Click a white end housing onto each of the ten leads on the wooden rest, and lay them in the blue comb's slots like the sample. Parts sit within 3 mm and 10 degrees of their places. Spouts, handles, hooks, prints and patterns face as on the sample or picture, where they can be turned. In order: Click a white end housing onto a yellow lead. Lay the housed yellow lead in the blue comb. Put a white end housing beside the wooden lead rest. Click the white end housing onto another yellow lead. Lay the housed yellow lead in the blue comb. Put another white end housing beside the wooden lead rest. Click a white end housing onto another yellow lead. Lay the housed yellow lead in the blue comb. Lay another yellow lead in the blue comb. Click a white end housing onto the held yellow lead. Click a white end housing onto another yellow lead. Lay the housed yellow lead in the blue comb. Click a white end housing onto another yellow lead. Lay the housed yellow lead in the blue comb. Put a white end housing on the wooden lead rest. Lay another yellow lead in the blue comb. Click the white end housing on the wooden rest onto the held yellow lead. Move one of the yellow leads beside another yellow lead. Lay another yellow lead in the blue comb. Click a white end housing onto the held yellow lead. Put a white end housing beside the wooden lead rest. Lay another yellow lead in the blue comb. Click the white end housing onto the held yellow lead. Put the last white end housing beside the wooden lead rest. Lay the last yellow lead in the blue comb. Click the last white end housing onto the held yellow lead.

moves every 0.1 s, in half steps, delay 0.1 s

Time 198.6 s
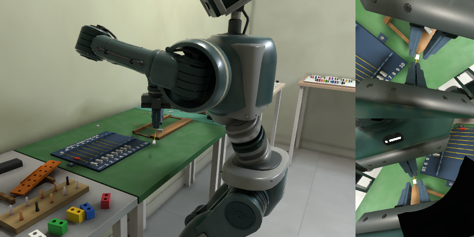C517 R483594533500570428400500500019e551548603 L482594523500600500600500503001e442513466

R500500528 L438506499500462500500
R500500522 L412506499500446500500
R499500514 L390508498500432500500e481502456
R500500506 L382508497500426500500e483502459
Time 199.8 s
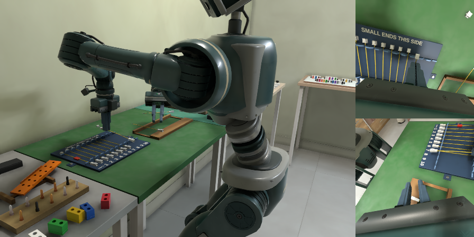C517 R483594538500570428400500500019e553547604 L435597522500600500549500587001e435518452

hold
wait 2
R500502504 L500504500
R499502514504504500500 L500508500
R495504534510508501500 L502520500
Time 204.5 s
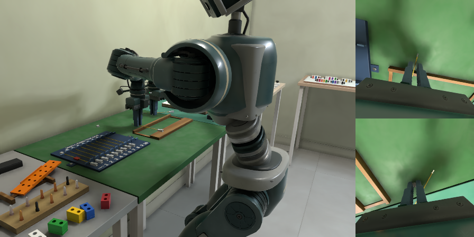C517 R475610615500600500421500562009e547539604 L460605561500600500550500587012e458530489

L500500500500500500488
hold
hold
hold
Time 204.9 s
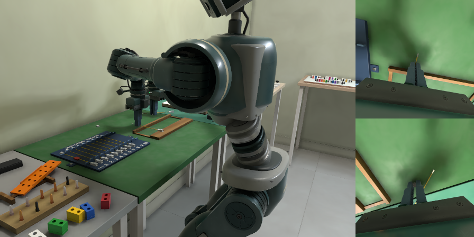C517 R475610615500600500421500562009e547539604 L460605561500600500550500587001e458530489

hold
R500502500
R500500500
R500488500
R500470500 L500496500
R500450500 L500484500
R500442498 L500470500
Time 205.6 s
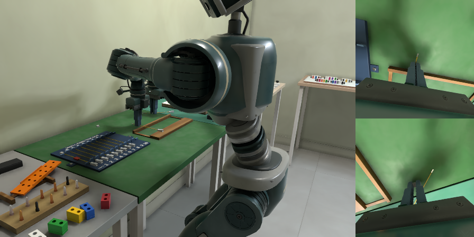C517 R475606615500600500421500562009e548537605 L460604561500600500550500587001e458529489

R497450488500496500500 L498460498500502500500
R492466473500492500500 L495456492500506500500
R486488453500486500500e486490497 L490468469500520500500e472466470
R479504434500482498500e478496494 L482484442500536500500e454468450
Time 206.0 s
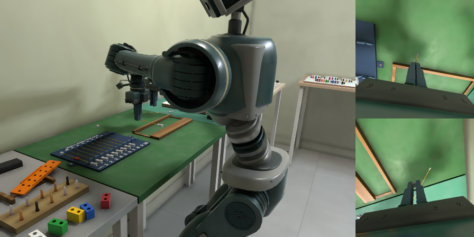C517 R473597611500600500419499559009e548534605 L460596559500600500553500585001e455524485

R476514422500478500500e473502492 L473492414498552500500e439474427
R474516418498476500500 L468494397498564498500e435474409
R474516418498474500500 L468494393500570498500
R474516418500474500500 L472496400500566500500
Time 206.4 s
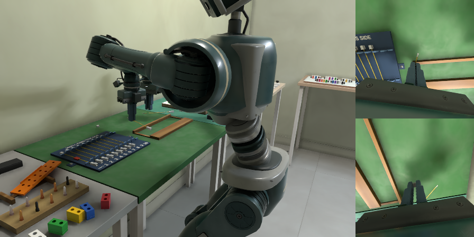C517 R467600593500600500409500542009e541535603 L453594538500600500585500552001e442518467

R476514420500478500500 L475496432500552500500
R478514424500480500500 L479496466498536500500
R482512442500482500500 L486498499498518500500
R489508465498488500500 L491500515
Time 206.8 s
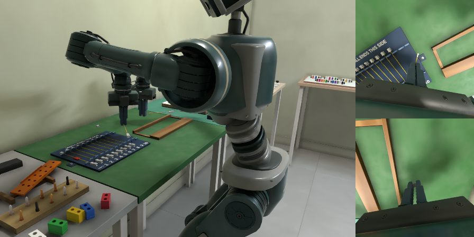C517 R463602578500600500404500529009e534537600 L449593529500600500596500527001e438518458

R495502482 L497502514
R498500494 L498502506
hold
hold
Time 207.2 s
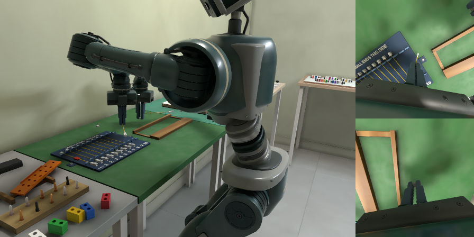C517 R462603575500600499403500526009e533537599 L448594531500600500596500526001e438518460

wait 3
R500502500502500500500
R500506500
R500516500
R500526500
R498532500
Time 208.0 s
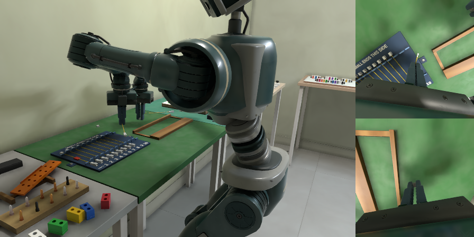C517 R462605575500600500403500526009e532538599 L448594531500600500596500526001e438518460

R498530500
R500520500
R502512500500500502510
hold
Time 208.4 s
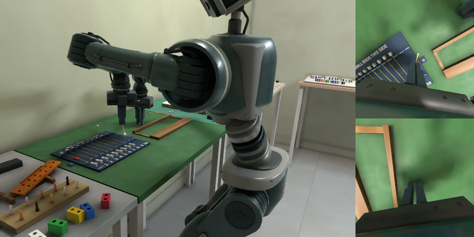C517 R462610575499600500403499526013e532540598 L448593531500600500596500526001e438518460

L500500502
R506508498
hold
hold
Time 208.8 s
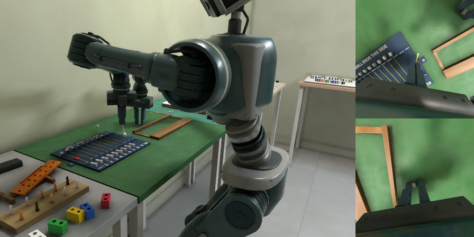C517 R461610575499600501403499526018e532540598 L448593531500600500596500526001e438518460

hold
R506506498
R506504498496500498500
R506498498488500499500
R504492498480500504500
R500490498465500509500
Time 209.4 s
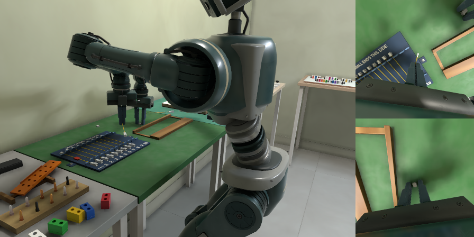C517 R462609575498600493403500526019e534541599 L448593531500600500596500526001e438518460

R500492498453500512500
R500494500447500514500
R498494500445500514500
R498494500447500514500
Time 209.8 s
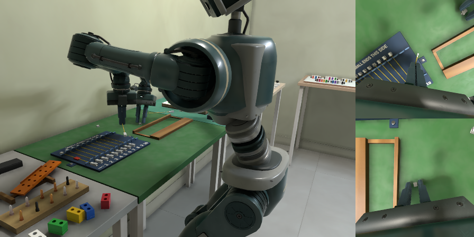C517 R462608575489590458403500526019e542546601 L448593531500600500596500526001e438518460

R500494500449500514500
R500498500459500513500
R498504500469500510500
R498508498484500505500
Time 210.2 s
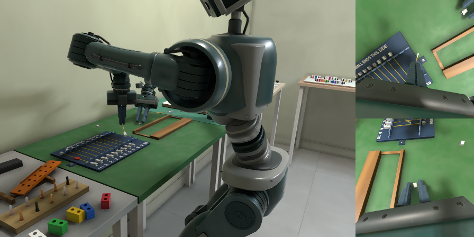C517 R462607575482572433403500526019e545553600 L448593531500600500596500526001e438518460

R500510498494500502500
hold
R500504500500500498481
hold
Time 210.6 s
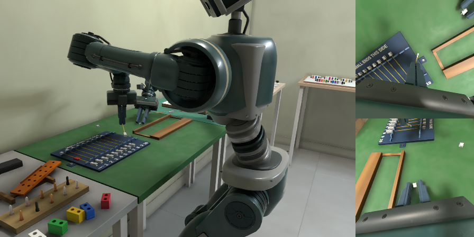C517 R462608574481569430403500526016e544554599 L448593531500600500596500526001e438518460

hold
hold
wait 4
R502498498
R502480498
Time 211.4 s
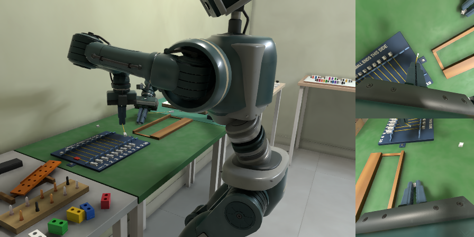C517 R462608575481569430403500526009e544554599 L448593531500600500596500526001e438518460

R500456500
R500438498500496500500
R499434490500492500500
R492454467500480500500
